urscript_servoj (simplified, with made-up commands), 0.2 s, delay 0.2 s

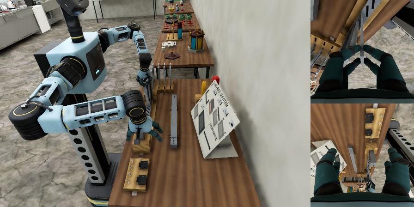R joints 122 90 -123 110 -73 83 20, 398 -364 340, 0 31 -95, -100 1 0, 112, tips 19 -66 131, 19 66 131, -19 66 131, -19 -66 131. L joints 89 60 -112 131 79 -90 111, 303 244 230, -17 25 -95, -79 -61 -2, 2, tips 19 8 131, 19 -10 130, -19 -9 131, -19 10 131. Torso joints 802. Base. Camera 528 -900 892, -11 80 -59, 99 8 -8
right: servoj([2.1377, 1.5660, -2.1389, 1.9175, -1.2717, 1.4566, 0.3461])
right: rq_move(0)
right: set_thumb([0.019, -0.066, 0.131])
right: set_index([0.019, 0.066, 0.131])
right: set_middle([-0.019, 0.066, 0.131])
right: set_ring([-0.019, -0.066, 0.131])
left: servoj([1.5512, 1.0436, -1.9561, 2.2881, 1.3795, -1.5663, 1.9336])
left: rq_move(250)
left: set_thumb([0.019, 0.008, 0.131])
left: set_index([0.019, -0.010, 0.130])
left: set_middle([-0.019, -0.009, 0.131])
left: set_ring([-0.019, 0.010, 0.131])
set_torso([0.802])
set_base([0.000, 0.000, 0.0000])

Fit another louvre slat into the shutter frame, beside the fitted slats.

right: servoj([2.1370, 1.5637, -2.1396, 1.9151, -1.2707, 1.4555, 0.3452])
left: servoj([1.5167, 0.8345, -1.9397, 2.0954, 1.4787, -1.6429, 1.9440])
left: rq_move(255)
left: set_thumb([0.018, -0.003, 0.125])
left: set_index([0.019, 0.008, 0.121])
left: set_middle([-0.019, 0.010, 0.121])
left: set_ring([-0.019, -0.010, 0.121])
set_base([0.000, 0.000, -0.0002])
